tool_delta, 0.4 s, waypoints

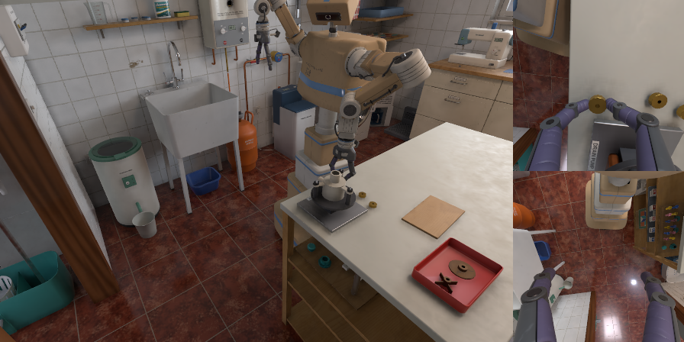R 20 314 1408, 0 100 0, 39 0 -92, 126, tips 0 -74 146, 0 74 147. L 311 665 945, 0 100 0, 68 0 -73, 20, tips 0 17 146, 0 -20 146. Base. Camera 702, -3 55 84, 100 5 0

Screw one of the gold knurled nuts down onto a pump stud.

R500500500500500500500 L500500491500499499485t500488495i500518493 B499500500
